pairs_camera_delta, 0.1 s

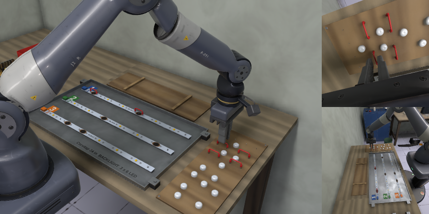R 180 84 974, 0 84 55, -61 44 -66, 13. Base. Camera 640, 1 -84 -55

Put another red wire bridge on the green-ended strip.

position x=+0 y=+3 z=+2 | base forward=+0 left=+0 turn_left=+0.0
